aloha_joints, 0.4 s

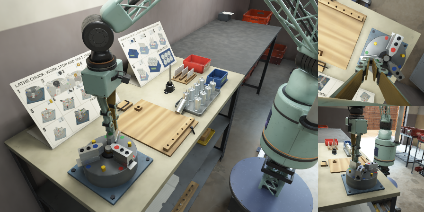R joints -51 45 81 0 55 -145, 594 699 155, 0 0 -100, -27 96 0, 10. Torso joints 92. Base. Camera 94 1133 701, 45 -67 -58, -83 -56 1
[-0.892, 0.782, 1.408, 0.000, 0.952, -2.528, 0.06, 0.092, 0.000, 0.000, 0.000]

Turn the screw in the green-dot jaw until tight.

[-0.891, 0.782, 1.408, 0.001, 0.951, -1.929, 0.00, 0.092, 0.000, 0.000, 0.000]
